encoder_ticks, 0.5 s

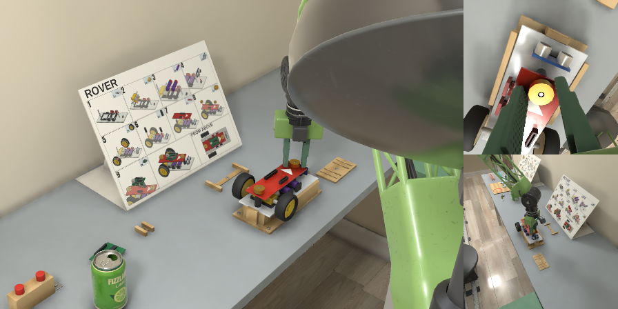R joints 8 42 96 0 43 -169, 889 -123 885, 0 0 -100, -33 -94 0, 32. Torso joints 570. Base. Camera -384 533 1794, 79 -31 -53, -34 -94 4
2144,2523,3137,2046,2534,126,32,570,0,0,2048

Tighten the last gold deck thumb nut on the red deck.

2144,2523,3137,2048,2534,466,0,570,0,0,2048
